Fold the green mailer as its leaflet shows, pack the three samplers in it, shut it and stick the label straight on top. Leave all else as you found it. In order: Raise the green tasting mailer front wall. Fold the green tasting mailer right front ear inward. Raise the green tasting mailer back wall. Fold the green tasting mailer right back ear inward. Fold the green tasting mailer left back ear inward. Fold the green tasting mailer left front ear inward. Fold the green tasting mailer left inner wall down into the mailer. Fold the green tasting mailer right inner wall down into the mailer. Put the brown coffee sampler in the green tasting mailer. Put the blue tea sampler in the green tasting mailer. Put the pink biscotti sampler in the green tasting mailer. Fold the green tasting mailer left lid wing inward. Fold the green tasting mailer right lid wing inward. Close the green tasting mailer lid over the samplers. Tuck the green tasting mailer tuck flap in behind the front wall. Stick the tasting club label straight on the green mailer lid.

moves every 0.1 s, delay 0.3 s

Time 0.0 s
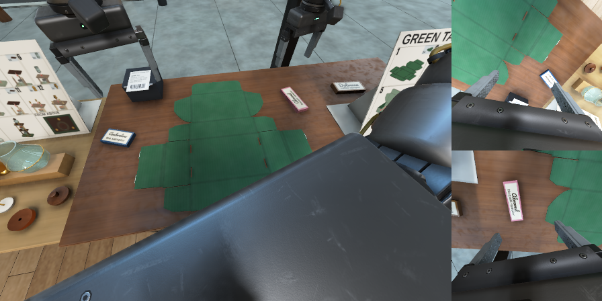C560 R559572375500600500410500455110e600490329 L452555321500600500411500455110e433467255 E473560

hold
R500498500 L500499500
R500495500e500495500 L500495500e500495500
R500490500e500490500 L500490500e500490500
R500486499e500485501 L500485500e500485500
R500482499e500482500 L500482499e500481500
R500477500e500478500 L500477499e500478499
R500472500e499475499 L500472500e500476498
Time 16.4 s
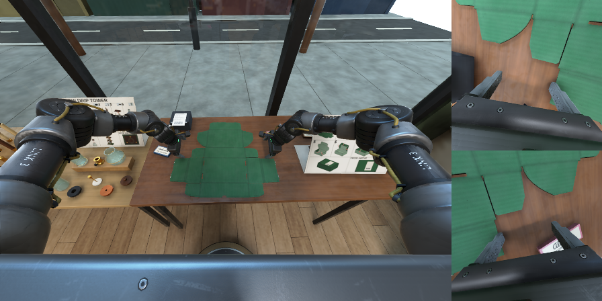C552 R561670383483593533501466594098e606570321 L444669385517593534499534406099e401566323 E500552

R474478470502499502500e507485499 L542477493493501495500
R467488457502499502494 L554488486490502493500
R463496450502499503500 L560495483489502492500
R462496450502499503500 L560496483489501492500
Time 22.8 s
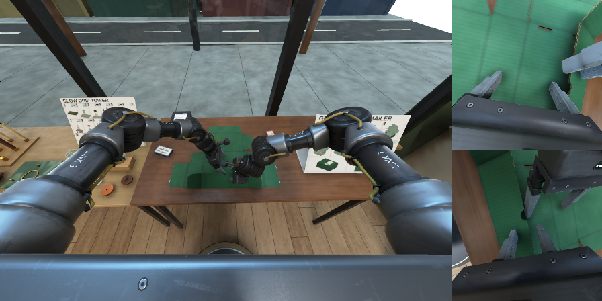C552 R510666343469588535501463593040e588575327 L502673362543590500499500400098e431577329 E500552

hold
hold
hold
hold
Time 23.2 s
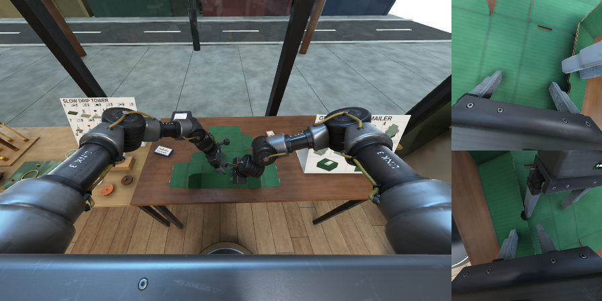C552 R510666343469588536502463593040e588575327 L502673362543590500499500400098e431577329 E500552

hold
hold
hold
hold
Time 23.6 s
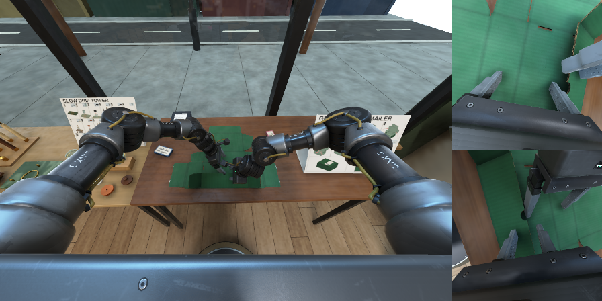C552 R510666343469588536502463593040e588575327 L502673362543590500499500400098e431577329 E500552

hold
R501501503500499499500
R501497505
R501502509
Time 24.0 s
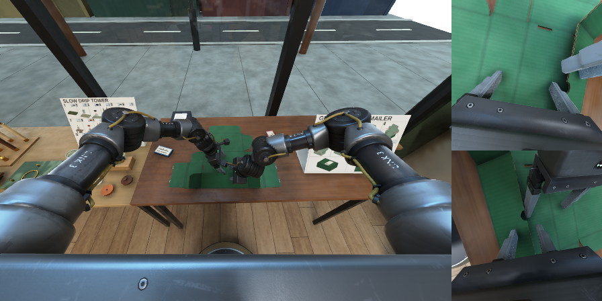C552 R510666343469588536502463593040e588575327 L502673362543590500499500400098e431577329 E500552

R501509511501500500500
R501510510
hold
hold
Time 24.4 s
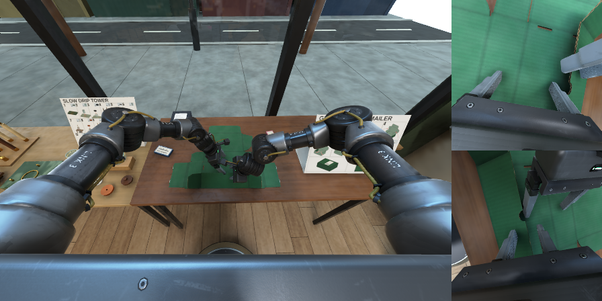C552 R510666344469589534500464593042e588574327 L502673362543590500499500400098e431577329 E500552

hold
R501506507
hold
hold
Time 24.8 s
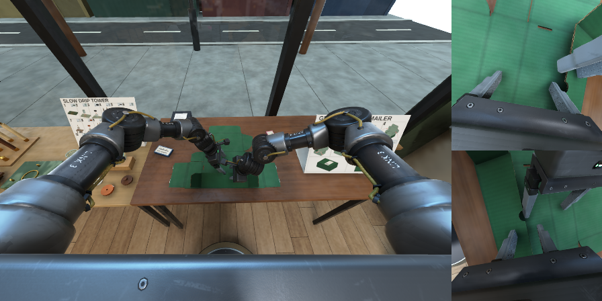C552 R510667345469589534500464593042e588575327 L502673362543590500499500400098e431577329 E500552

hold
hold
hold
hold
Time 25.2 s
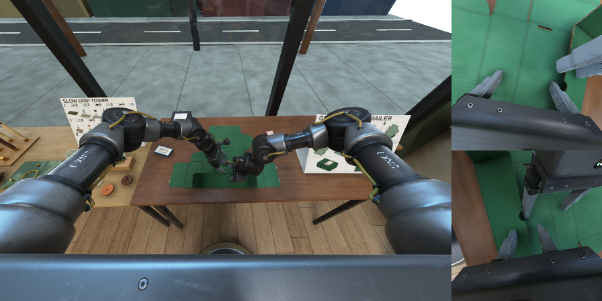C552 R510667345469589534500464593042e588575327 L502673362543590500499500400098e431577329 E500552

R501489490
R503476474500500500500
R511481462493500500500
R523496463484500500500
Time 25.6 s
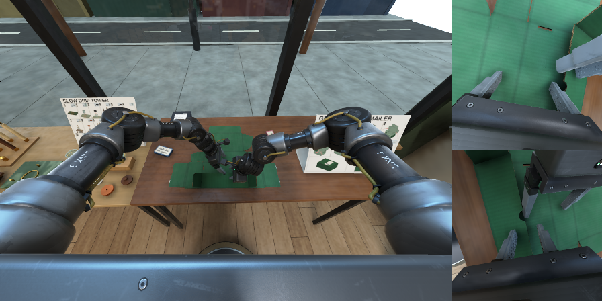C552 R510667345469589534500464593042e588575327 L502673362543590500499500400098e431577329 E500552

R538510470475500499500
R548516477471500500500
R555515484479500500500
R555511492e546497480
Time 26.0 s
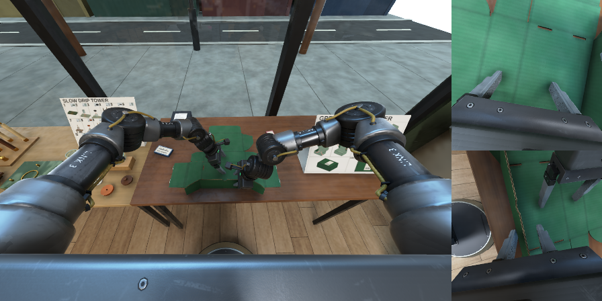C552 R517661331469592522500477597040e593571327 L502673362543590500499500400098e431577329 E500552

R547507508
R533504524499500500500
R515502537
R500501541
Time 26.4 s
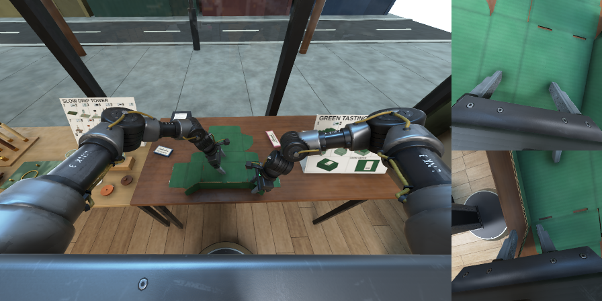C552 R537666325469595501500499600040e610570320 L502673361543590500499500400098e431576329 E500552

R482501537
R470501530
R461500517
R458500504
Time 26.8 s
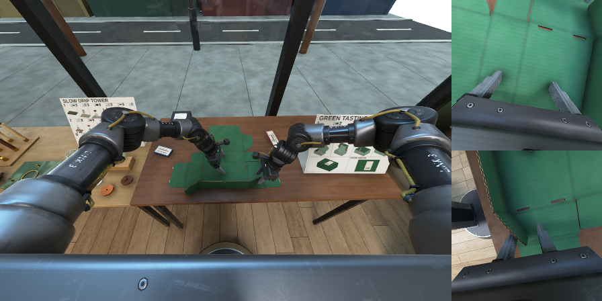C552 R542667339469595500500500600040e613568319 L502673361543590500499500400098e431576329 E500552

R460501486
R464501478
R467500484
R468498497500500500504
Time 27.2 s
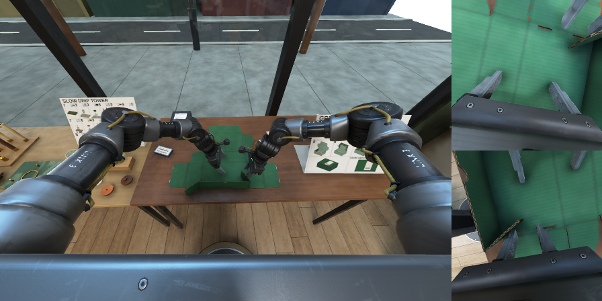C552 R527667344469595499500501600040e600569324 L502673361543590500499500400098e431576329 E500552

R474485504
R482470502500500500512e487477507
R495462493
R508468482500500500508
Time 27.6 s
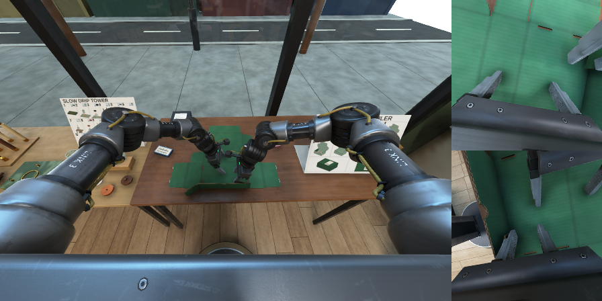C552 R514666339469595500500500600044e590571327 L502673361543590500499500400098e431576329 E500552

R517482471
R519499466 L498505500
R515519473 L488490503500500498500
R508532487499500500460 L475474507500499495500
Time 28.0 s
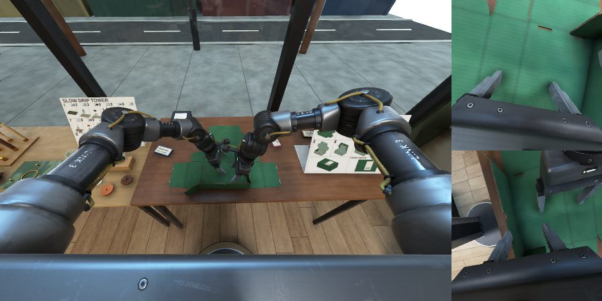C552 R513652335469595501500499600062e589562329 L502673361543590500499500400098e431576329 E500552

R502529500499500500460 L465463511498496491500
R499516508500500500460 L459465509495494488500
R499505507500500500460 L456473507489489485500
R500502503500500500466 L453480506484483481500
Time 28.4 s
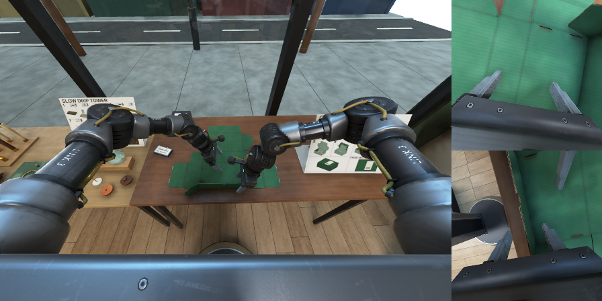C552 R517660325469595500500500600055e594567326 L495667362547588500500500400100e424573328 E500552

L451486506482480479500
L448489506481480479500
L451493505483482480500
R500499500 L454501505485484482500
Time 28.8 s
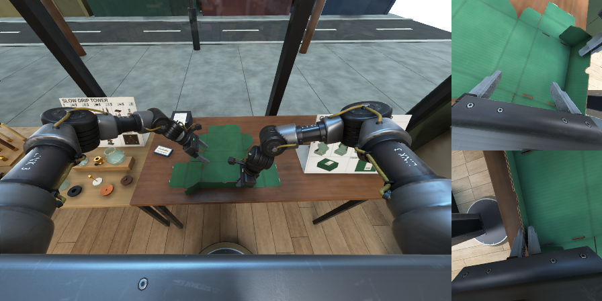C552 R518662328469595500500500600003e595570326 L478656366565576497517482403100e403572323 E500552

R501492501500500503500 L461516504490490489500
R501484502500500507500 L469529504
R502479502500500509500 L484530502
R502480501500500509500 L497522501
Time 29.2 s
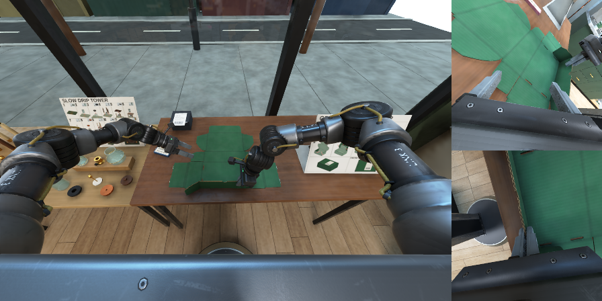C552 R518662327469595500500500600003e595570326 L461654368582558499529457414100e388579312 E500552

R501486501500500506500 L502512500
hold
hold
R499500500
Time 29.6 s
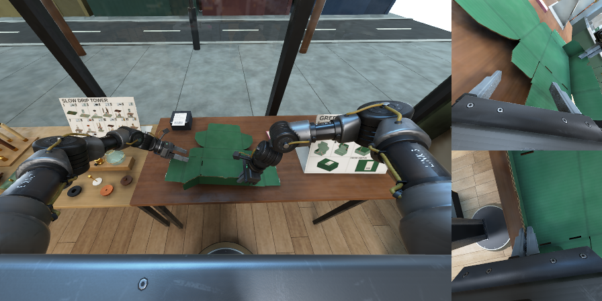C552 R518655328460592500500500600003e603568323 L452664369584555500530453417100e391586312 E500552

hold
hold
R500500499500500501500
R500500499 L501499500
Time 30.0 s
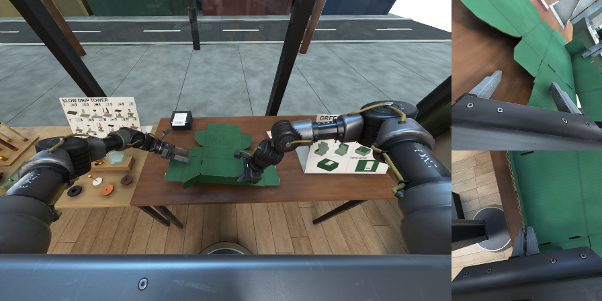C552 R518654328458591500500500600003e604567323 L453666369584555500531453417100e392587312 E500552

R500500498
hold
L500500499
hold
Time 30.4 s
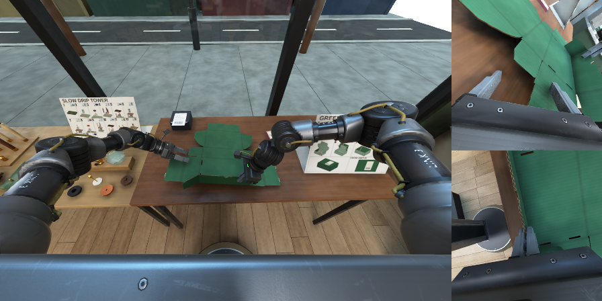C552 R518654328458591500500500600003e604567323 L453665369584555500531453417100e392587312 E500552

hold
L516500501
L532500501
L541500500
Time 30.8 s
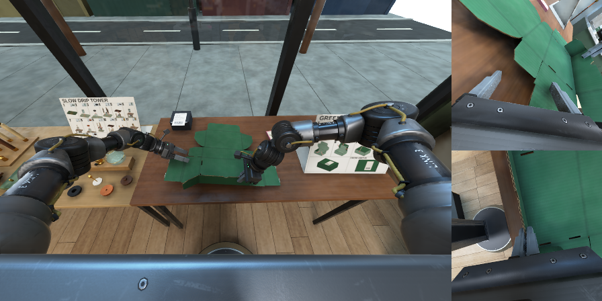C552 R518654328458591500500500600003e605567322 L453665369584555500531453417100e392587312 E500552

L542500500
L541500501501499499500
R499500500 L537500500
R496507501501499498500 L525500499
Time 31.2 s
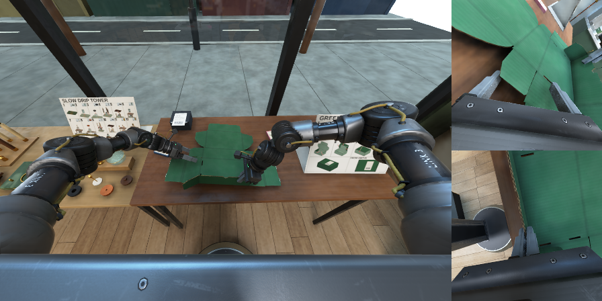C552 R518654328458591500500500600003e604567322 L465665369584555500531453417100e395588313 E500552

R494515502501499495500 L511501498501501500503
R493522500500499492500 L500503496508506500500
R493521500500499492500 L495507492516511500500
R496514499500498494500 L494508489521514500500
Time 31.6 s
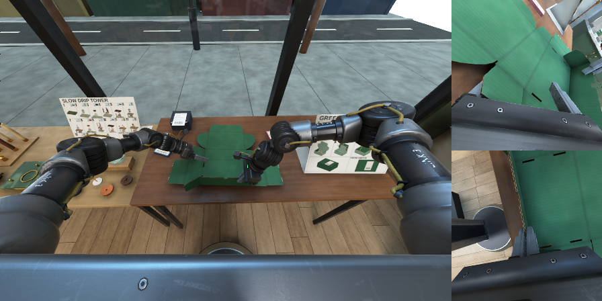C552 R518656328460592500501500600003e603568323 L477665369584554501531453417100e400590315 E500552

L495508487522515500500
L497507487522515500500
L497508488521514500500
R499501501 L498507491517512499500
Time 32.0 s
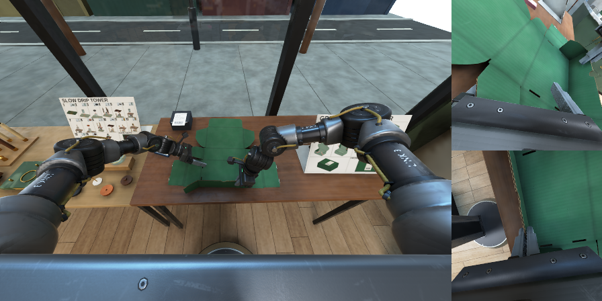C552 R516662328468595501500500600003e595571325 L475668366584555501519473406105e399591314 E500552

R499501501499500498524 L499506494512510499500
R498498501 L499505497512509500500
R499492502e500490502 L498506497514510501494
R504478505499500502500 L496506496518511501500
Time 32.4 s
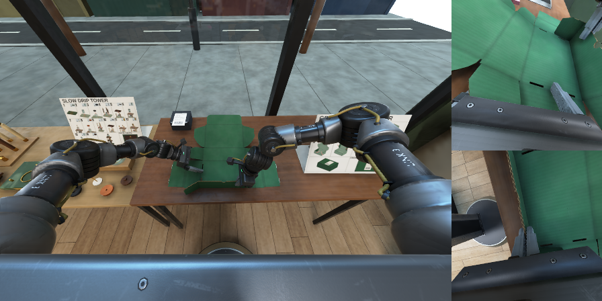C552 R516662328469595501500499600003e594571326 L473671363584554502504497400105e396591313 E500552

R510466509500500504505 L493505496521512501489
R525471517500502509500 L491503494522512502500
R539484524501503513505 L493504492521512503492
R549495527500504517500 L496506491519510503500
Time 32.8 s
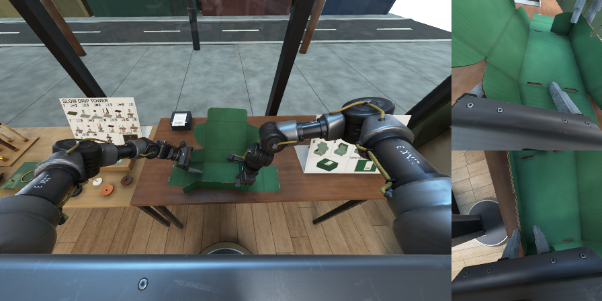C552 R517657329468595500500500600032e594567326 L473671362585552500492512401094e397591313 E500552

R550497528501504518505 L497507491516509502493
R547499530501505518500 L496509490513508502500
R540500534501505517505 L496509492510506502500
R534503541501505517500 L496510493507504502500
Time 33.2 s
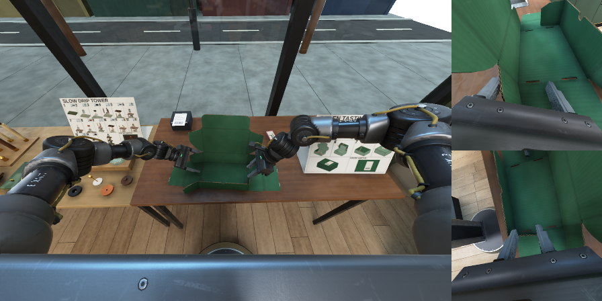C552 R532651338451587503505500600042e616565317 L472669360585553501479535409078e393587313 E500552

R528505546501504517500
R517507546501503512500
R505507540
R497504526
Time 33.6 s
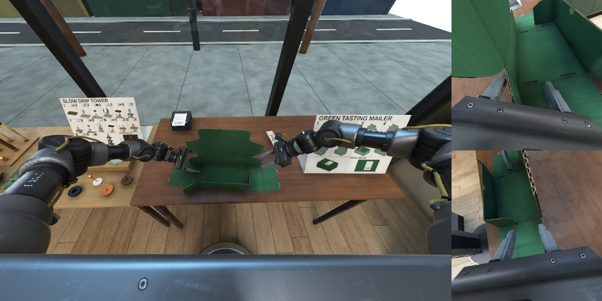C552 R548651352431572508511500599048e632570305 L472668359585552501474544414074e392586313 E500552

hold
hold
hold
hold
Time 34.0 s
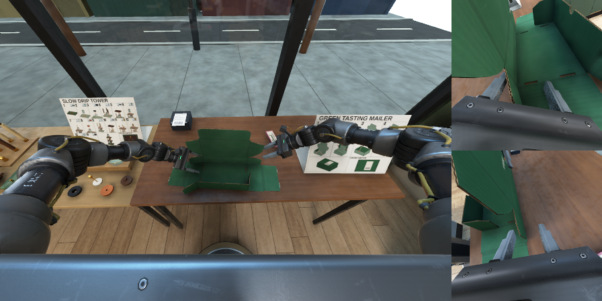C552 R551653365426567509513500599048e627574307 L472668359585552501474544414074e392586312 E500552

hold
hold
R498500502
R497500502
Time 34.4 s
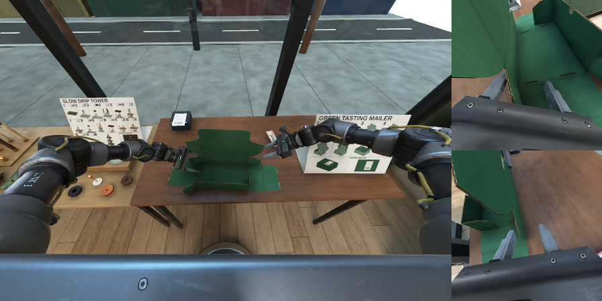C552 R551653365426567510513500599048e627574308 L472668359585552501474544414074e391586313 E500552

hold
hold
hold
R499507494500503500494 L495511496501501503507
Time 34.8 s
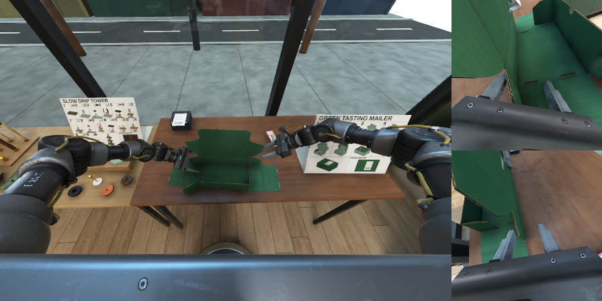C552 R551653366426567510513500599048e626574308 L472668359585552501474544414074e391586313 E500552

R498514487500506500487
R494519487499506500500 L496511497
R488518492500504501487e498511498 L496512497
R483518497e491511504
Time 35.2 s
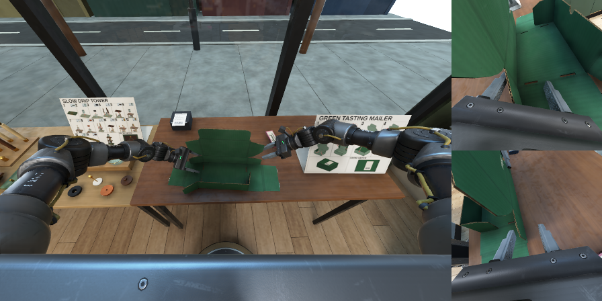C552 R551655364427567512516500599047e627575307 L472668359585552501474544414074e392586312 E500552

R481518498500502500500
R485512492499510499500
R491506483499519499500
R495501480499526497500
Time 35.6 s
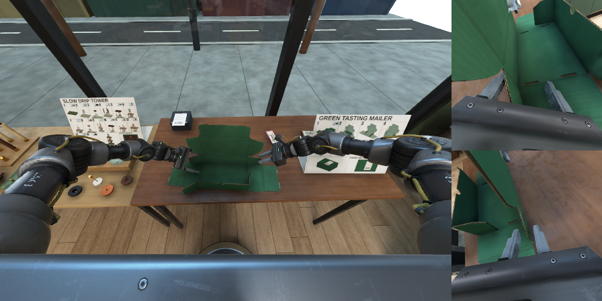C552 R547661361427566515520500598028e627580306 L472668359585552501474544414078e392586313 E500552

R494500482497529494500
R489500486493533490500
R486501489490536488500
R484501493489537489500
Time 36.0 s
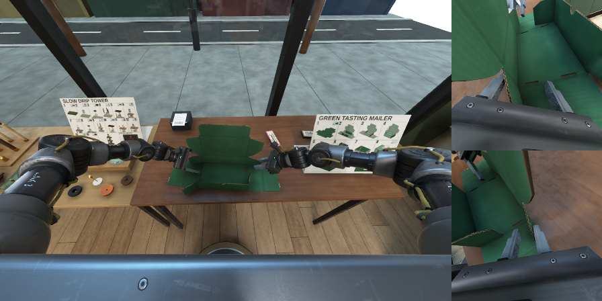C552 R542664355435569533546500589028e630585301 L472668359585552501474544414078e391586313 E500552

R484502497489536491500
R484503501490536494500
R483503505491537496500
R485504506494536497490
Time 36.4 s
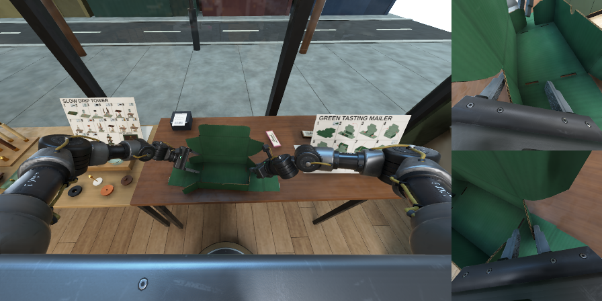C552 R537664350467582547583501556028e624587305 L472668359585552501474544414078e392586313 E500552

R491507507501532498500e441507519
R497511507506524499485e458505511
R498516505505513500500e477506504
R499515505
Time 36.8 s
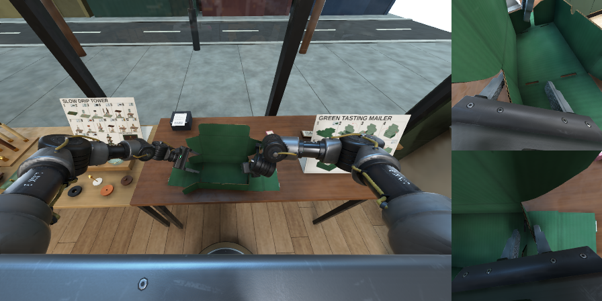C552 R532665351494587549599501510029e600590318 L472668359585553501474543414079e392586313 E500552

R499511505
R499507506
R499506506
R499505506500500499485
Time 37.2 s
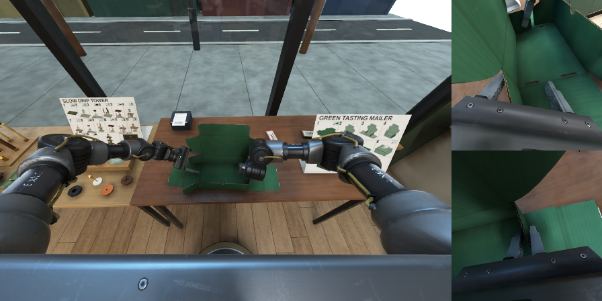C552 R532669353503584554600501494015e589592320 L472668359585553500473543414079e392586313 E500552

hold
hold
hold
R501504503
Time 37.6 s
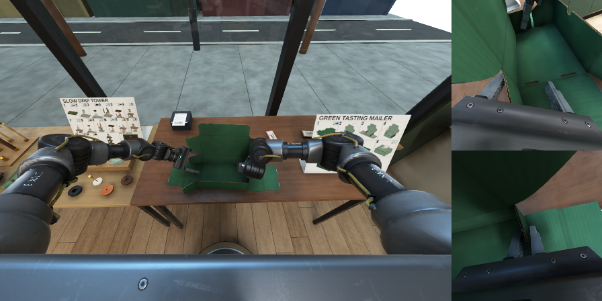C552 R532670354503585553600500494015e589592321 L472668359585553500473543414079e392586314 E500552

hold
L494509499500498502493
L486502503495492503500
L480495505489484504477
L479492506482476506500
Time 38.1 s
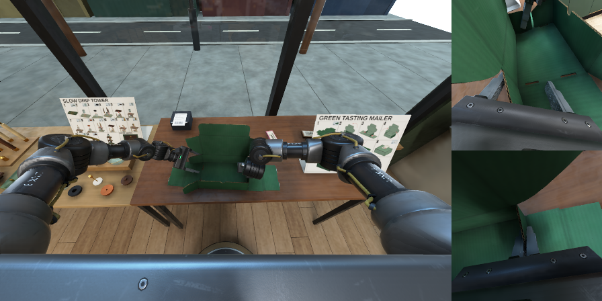C552 R531670354502585553600501495003e589591321 L472668359585553500473543414079e392586314 E500552

L485491504477471506481
L488493503475468506500
L491495501477466506486
L498499492485466506500
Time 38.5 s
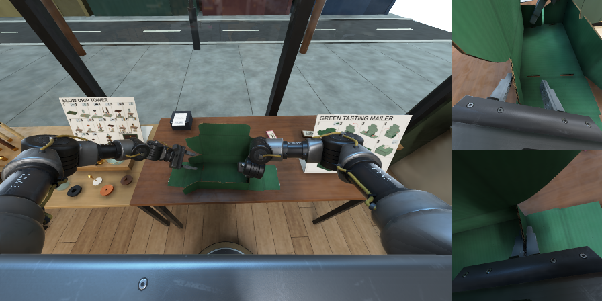C552 R531670354502585553600501494003e590591320 L467666360582556507486532406056e386583309 E500552

L506501485491464509500
L513502483490459514500
L516500487488456515500
L517500492489456512500e542509528
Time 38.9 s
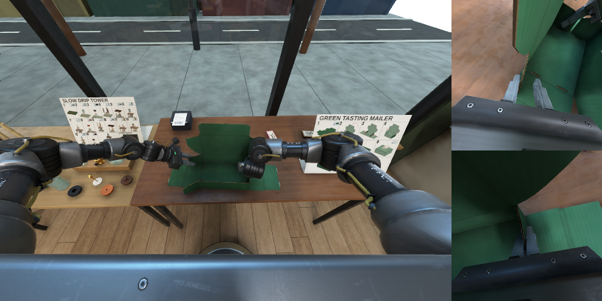C552 R531670354503585553600500494003e589591320 L463664360568569525534500406028e379581305 E500552

L517500495490456508500e552522526
L518501497491459505500e562525525
L521501498491463504500
L523499500493472501500e560503524
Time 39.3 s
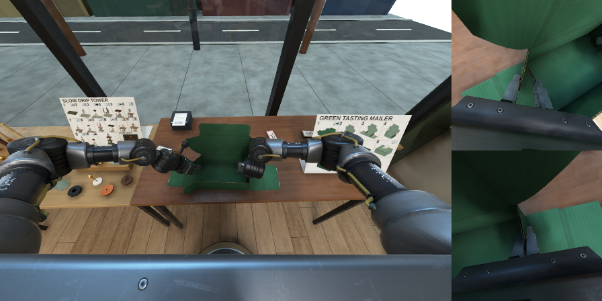C552 R531670354503585553600501494003e589591320 L468664354533583544581499441028e386583310 E500552

L522499501497484496500e532500512
L519500501501493492500
L518501503503498490500
L518500506504499489500
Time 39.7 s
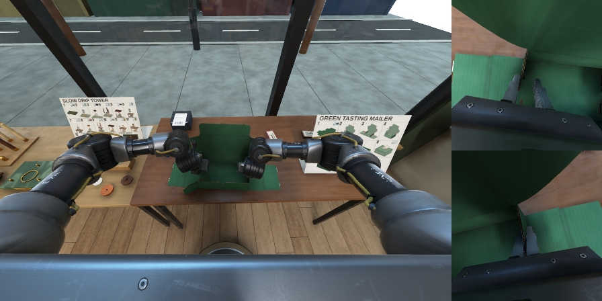C552 R531670354503585553600501494003e589592320 L476664353508589544599498488029e410590319 E500552

L518499509505499490500
L516499512505500492500
L514500514505500496500
L510500513
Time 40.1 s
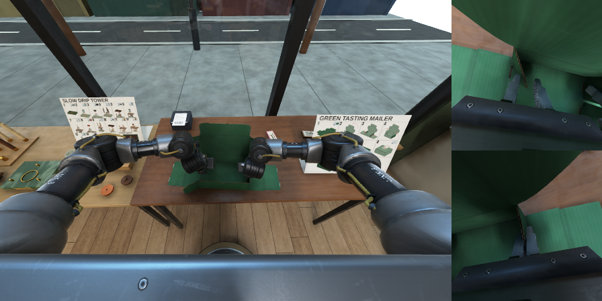C552 R532670354503585553600500494003e590591320 L482664354514587547599487494028e410592319 E500552

L506500507502500500500
L502500503
hold
hold
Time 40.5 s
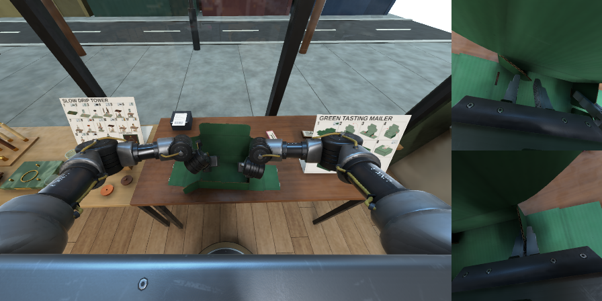C552 R532670354503585553600500494003e589591320 L489663359521582553598479494028e410594318 E500552

hold
hold
L500501501
L500502501
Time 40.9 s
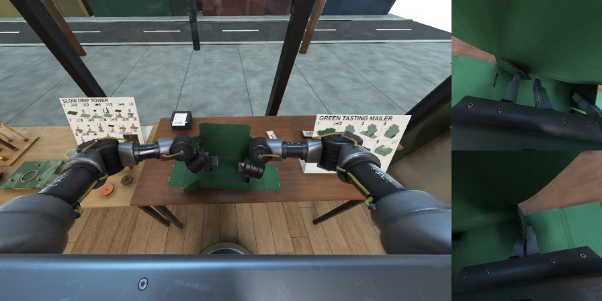C552 R532670354503585553600500494003e589591320 L489663359521582554598479494028e411594318 E500552

hold
L500501501
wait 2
L489501480494501498500
L477502460488502494479
L463504458484503484500
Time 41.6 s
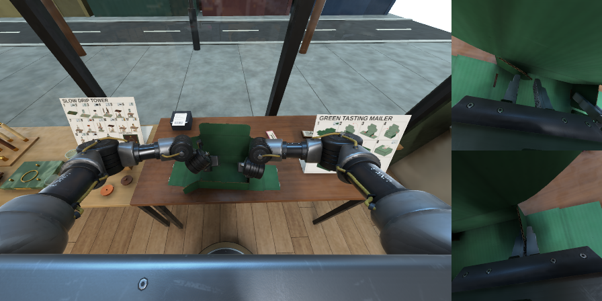C552 R532670354503585553600500494003e589591320 L489664359521582554598479494028e410594317 E500552

L457505470484504475472
L447505482489503476500
L443504488496502483500
L446504483500500490500
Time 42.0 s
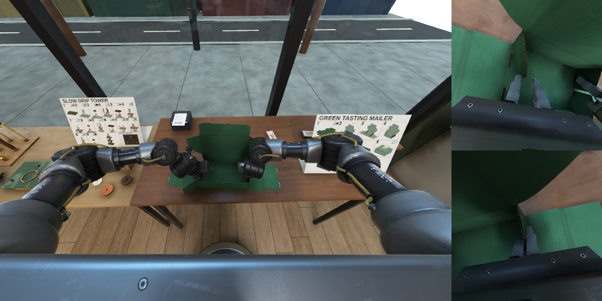C552 R531670354503585553600500494003e589591320 L481664348530586542595469495023e397595312 E500552

L451504473501499493500
L465502460501499495500
L481501452501500497500e474491461
L499501445e483496469
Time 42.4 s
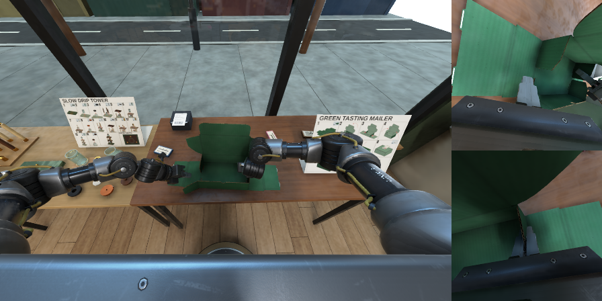C552 R531670354503585553600500494003e589591320 L457666339553578533584445496000e371593290 E500552

L514500448e492504478
L530500469e507516498
L537500495e518521516
L523501520e517511523
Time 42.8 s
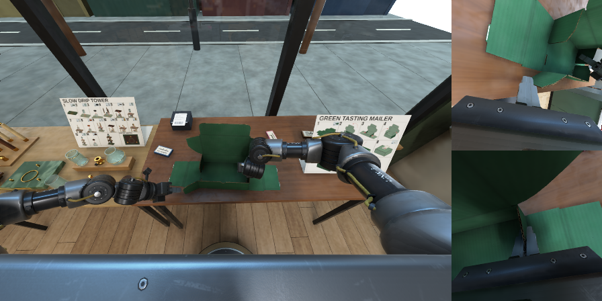C552 R532670354503585553600500494003e589592320 L451667319555576534582443496000e359590273 E500552

L500501535499501500500
L489500542498501500500
L494500543498501500500
L506500541497501501500
